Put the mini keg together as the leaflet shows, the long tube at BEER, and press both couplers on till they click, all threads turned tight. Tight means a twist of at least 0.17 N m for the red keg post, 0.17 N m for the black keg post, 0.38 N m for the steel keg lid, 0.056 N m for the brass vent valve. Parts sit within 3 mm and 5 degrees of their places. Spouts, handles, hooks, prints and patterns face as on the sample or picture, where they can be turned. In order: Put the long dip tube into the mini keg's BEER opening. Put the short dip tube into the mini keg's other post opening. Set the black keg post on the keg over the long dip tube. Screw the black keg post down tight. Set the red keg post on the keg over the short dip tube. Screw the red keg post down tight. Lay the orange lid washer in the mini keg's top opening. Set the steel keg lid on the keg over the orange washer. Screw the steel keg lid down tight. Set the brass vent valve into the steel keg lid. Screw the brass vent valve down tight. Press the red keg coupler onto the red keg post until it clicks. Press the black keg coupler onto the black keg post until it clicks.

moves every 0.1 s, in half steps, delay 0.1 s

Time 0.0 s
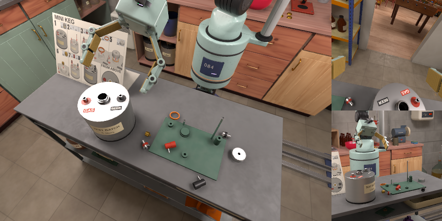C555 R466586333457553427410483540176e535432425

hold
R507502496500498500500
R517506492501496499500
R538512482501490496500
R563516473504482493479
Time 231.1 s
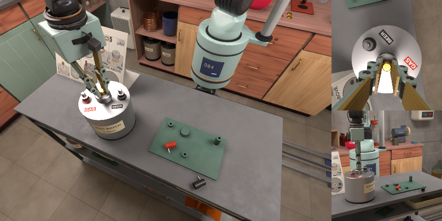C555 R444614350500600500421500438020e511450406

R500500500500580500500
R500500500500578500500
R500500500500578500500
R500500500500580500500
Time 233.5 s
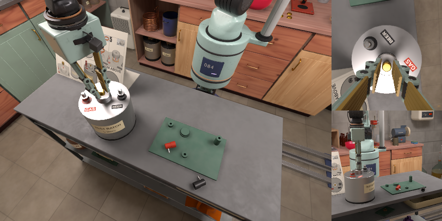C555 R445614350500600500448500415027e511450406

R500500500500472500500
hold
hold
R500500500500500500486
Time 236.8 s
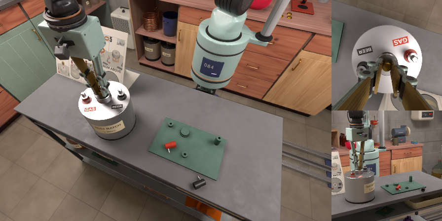C555 R445615350500600500405500531020e511450406

R500500500500524500500
hold
hold
R500500500500502500513
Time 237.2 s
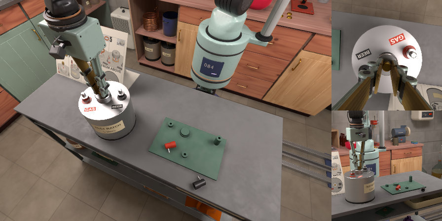C555 R445615350500600500408500540020e511450406

hold
hold
hold
hold
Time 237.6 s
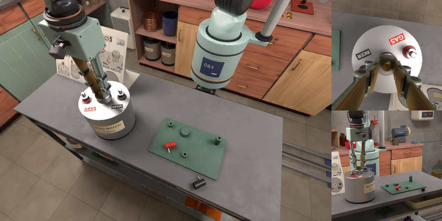C555 R445615350500600500409500541033e511450406

hold
R500488500
R500470500
R506448497497492503500
R513438490496482501500
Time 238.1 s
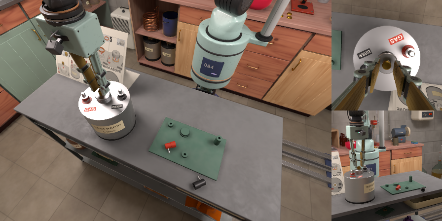C555 R445610350500600500408500540033e512449407

R527452482496472499500
R539480474499466493503
R544502471502464490500
R541512471502464490500
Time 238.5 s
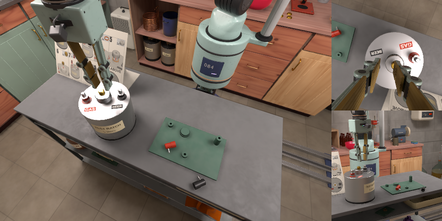C555 R451602345502600498402502519036e518444410

R539518474502464487500
R537520475500464486500
R534522478500466486500
R531520481497466486504
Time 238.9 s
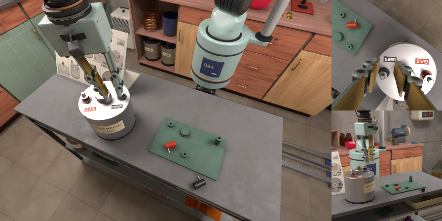C555 R460606340510599501401510492036e517447404

R531520478497466486500
R531522481497466486500
R530522479495466486500
R529520481493466484503
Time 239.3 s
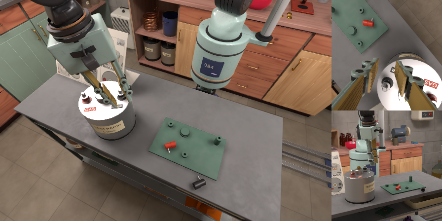C555 R467610335519598503408519466040e515452398

R527520482493468484500
R527522482493468484500
R529522483493468484500
R529522481493468484504
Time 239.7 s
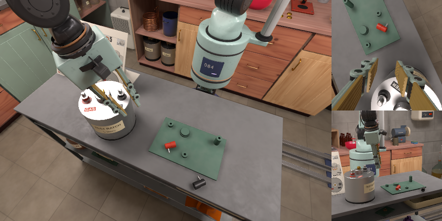C555 R473615331529596505422527443043e511457392

R529522483490468484500
R527522482490468484500
R527520482489468483500
R527524482489470483500
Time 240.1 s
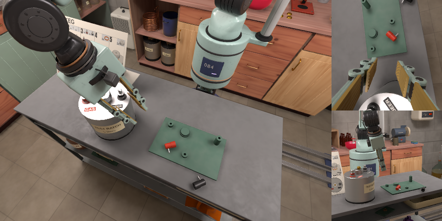C555 R480620327539592508445530422047e507464385

R527524485489470483500
R529524483486470483503
R529524483486470483500
R529524486486472483505
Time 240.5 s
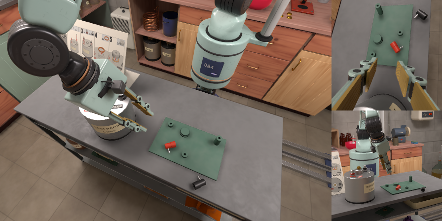C555 R485625324547588510466529410047e504470380

R527528482485472481500
R530528485486472480500
R531530484486472480500
R533534485483474480500
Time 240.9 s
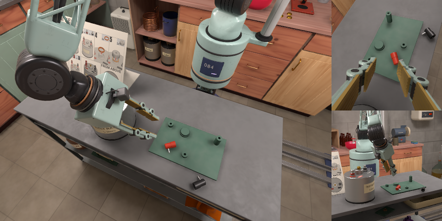C555 R492631320557581514494521402052e500480372

R531536486483474480500
R531538489483476480500
R531542489485478479500
R528544492486480480500
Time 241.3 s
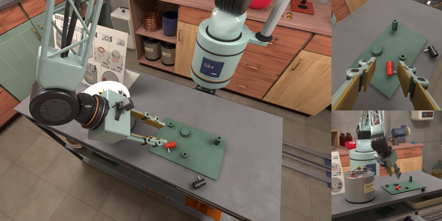C555 R499640317566573516515508401052e496491364

R525542498489484483500
R521538502492490486500
R516528502494494491500
R508520500
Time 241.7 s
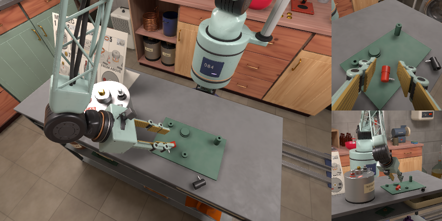C555 R504648317572567519525500403052e493501359

R504508501500500500500
hold
hold
hold
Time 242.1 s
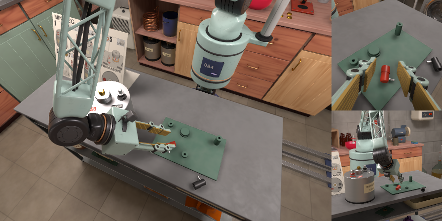C555 R505649317572567519525500403052e493502359

R503508500
R507516502
R514530503
R518540505501498501500
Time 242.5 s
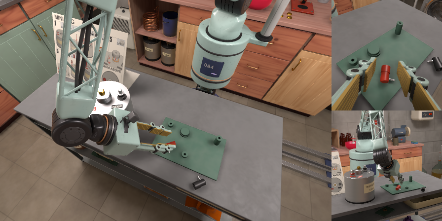C555 R506653317572567519525500403052e492503358

R518542505
R515536504
R510524504
R507516502
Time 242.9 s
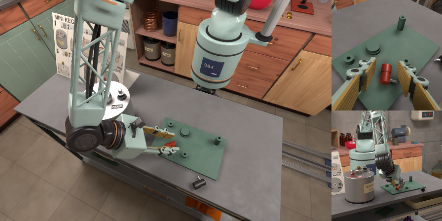C555 R509660318571567520526501403052e493507355

R503508500
R500504500
R500500500
hold
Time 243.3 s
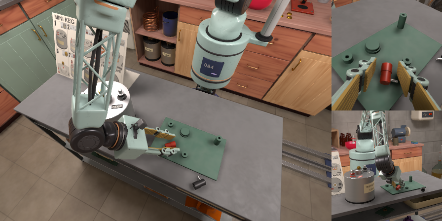C555 R510662318571567520526501403052e493508355

hold
R500500500
R500500500500500500463
hold
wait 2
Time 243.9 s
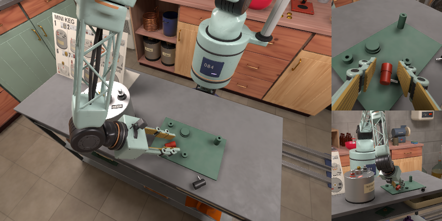C555 R510662318571567520526501403045e493508355

hold
hold
R500498500
R500488500
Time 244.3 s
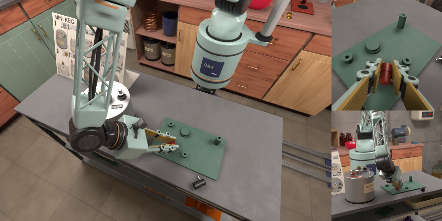C555 R510662318571567520526501403025e493508355

R500472500497500503500
R499446501491500508500
R496426501486500517500
R490418504481502521500
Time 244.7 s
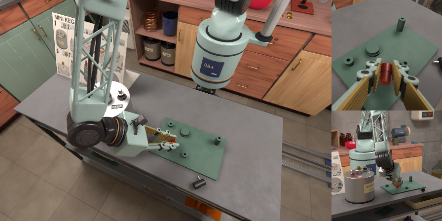C555 R510653318568571516526497403025e497495361

R484422507480502525500
R476428510480502525500
R470432512480502528500
R463440514480504528500
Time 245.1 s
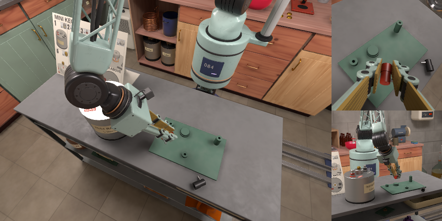C555 R506637320554584502525486404025e508470376

R459446515481504529500
R454452516483504531500
R452454519483502531500
R449460519484502532500
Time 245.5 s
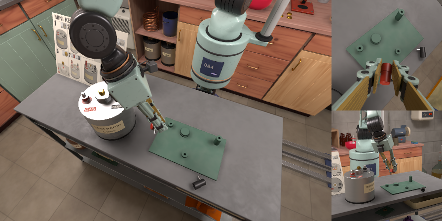C555 R498627323537592489525478406024e515457389

R447464520485504534500
R446466522487504535500
R443468525488504537500
R442472523490504535500
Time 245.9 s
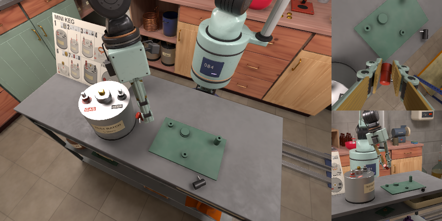C555 R486618327514596476529473408024e524445402

R440474525491502537500
R439474526492502538500
R437474524494504537500
R435474524495504538500
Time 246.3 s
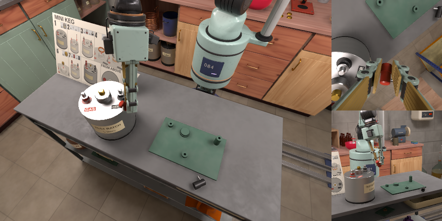C555 R471611333486593467536474410024e532437413

R432474527495502538500
R430476531497502540500
R426480536498504538500
R417484535501506538500
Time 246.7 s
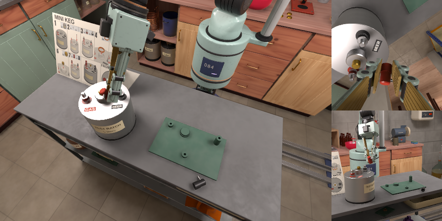C555 R458605338464586464540480411025e535435417

R412488541502508537500
R413502537505508534500
R422520531508508528500
R446540519508506520500
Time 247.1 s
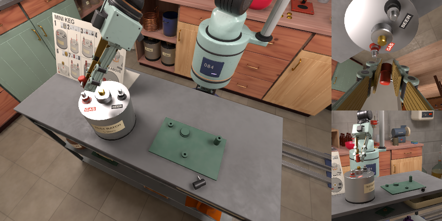C555 R438602347441574467541492409025e528438414

R473550509508504511500
R491540503506502506500
R499530499504500501500
R501516499
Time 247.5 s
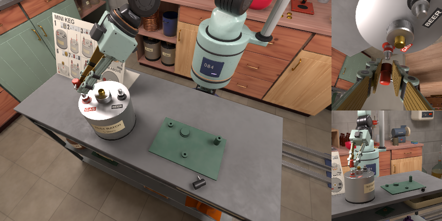C555 R432611350435570472539499408024e522444407

R501506499501500499500
hold
hold
hold
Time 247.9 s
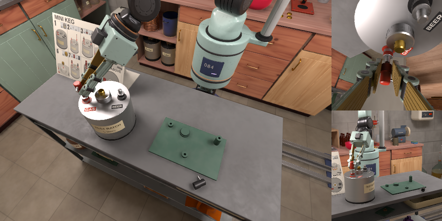C555 R433612349435571472539500408024e521444406

R500502500501500499500
R500504500500500497500
R499506499500500497500
R500508500
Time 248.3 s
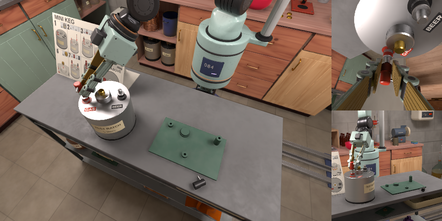C555 R432613349436572473539500408024e521444406

R501510499
R500512500
R500512500
R500514500
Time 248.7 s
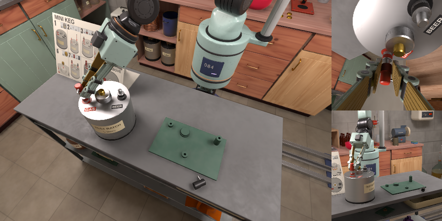C555 R432615349436572472539500408025e520446405

R501512501
R500512500
R501512501
R500510500
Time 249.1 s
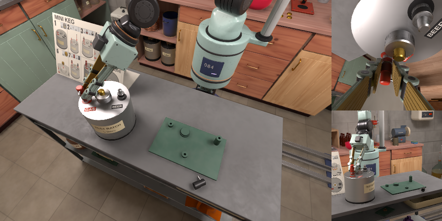C555 R432618349436572473539500408025e518447403

hold
hold
R500508500
R500512500
R500516500
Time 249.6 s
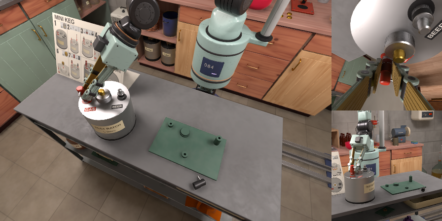C555 R432618349436571472539500408024e517448403

R500518500
R500522500
R501522501
R500524500
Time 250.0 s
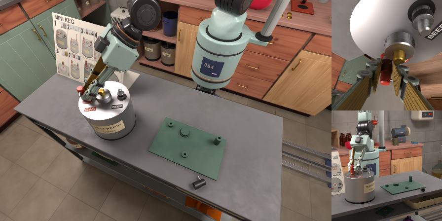C555 R432618349435570472539500408024e517448402

R501526501
hold
hold
R500516500
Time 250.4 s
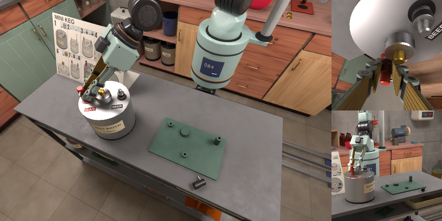C555 R432618349434570472539500408025e517448402

R501508501
R501504501
R501502501
R501498501
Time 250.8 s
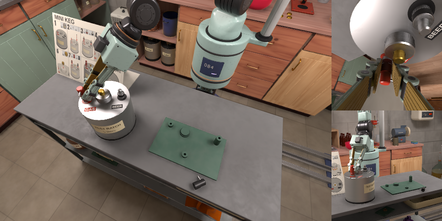C555 R432618349435571472539499408025e517448403

R501496501
hold
hold
R501498501
R501500501501500499514
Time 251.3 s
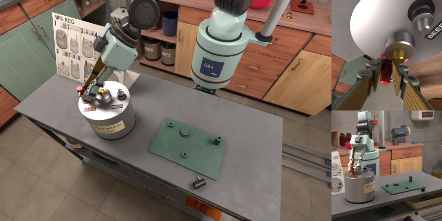C555 R432618349436572472539499408024e517448403

hold
hold
hold
hold
hold
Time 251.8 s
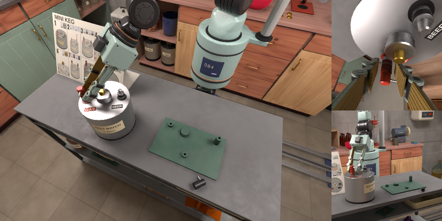C555 R433618349436572472539500408039e518447403

hold
hold
R507490502
R515474504
R534452506497500503500
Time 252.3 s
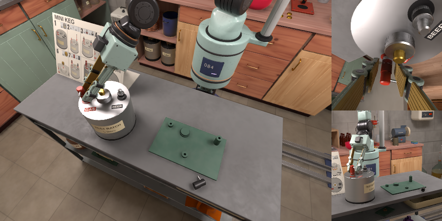C555 R433617350436572473539500408039e518447404

R552442505496500504500
R574448490496498504500
R588466473497496503500
R594486456497494503500
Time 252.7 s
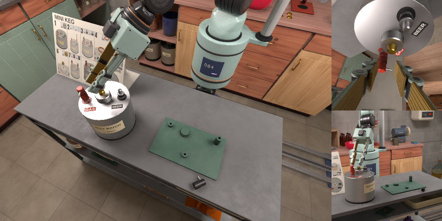C555 R447605349435569470540498409039e534438409

R597498451499494501503
R596510444497494500500
R594514442497494500505
R594518442
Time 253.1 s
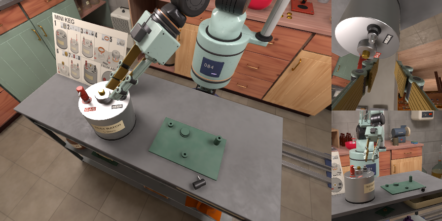C555 R467605338435568466544497410044e546438401

R593520441500496500500
R590522441499496501500
R590520441497494503504
R591518442
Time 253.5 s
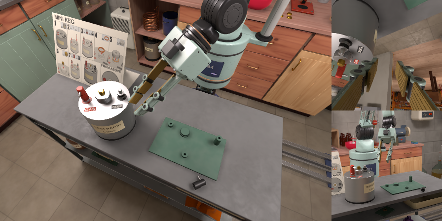C555 R487609326434566465545498411047e557442389

R591520442497496503500
R591520442496498504500
R591520442496498504503
R591518442496498504500
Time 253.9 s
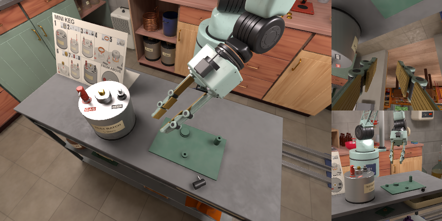C555 R505613315432563463547497412048e568446379

R591520442494496503500
R590524441493498504500
R586528442494498506500
R583540439496498504500
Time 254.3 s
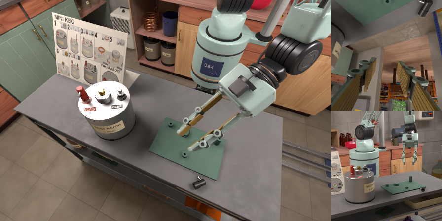C555 R528618301430559460547496412051e588456364

R574552445496500504500
R560568450499502504500
R545582454500504506500
R522586462501506504500
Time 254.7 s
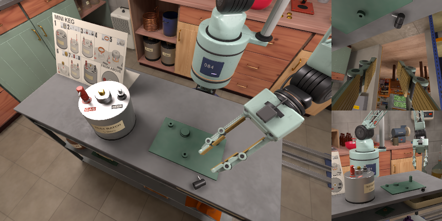C555 R543631289426555461545497411051e602472348

R506586475501506501500
R492572486501506501500
R487558493501504501500
R490538496
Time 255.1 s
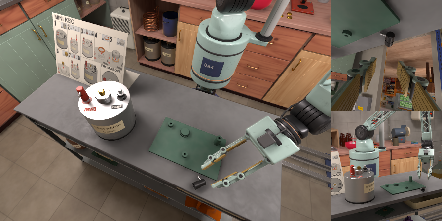C555 R544646284422553466540499408051e605486338

R494522500
R497508500
R500502500501500499500
R500500500
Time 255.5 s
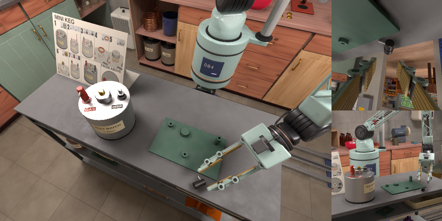C555 R542652283422553467539500408051e605491334

hold
hold
R496506499
R493516496
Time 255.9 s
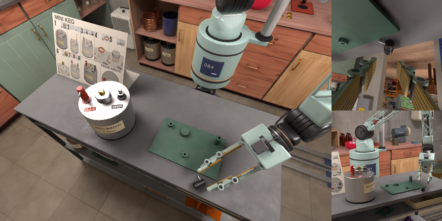C555 R542653283422553467539500408051e604492334

R486530494
R482540493499502501500
R479540493
R483534494
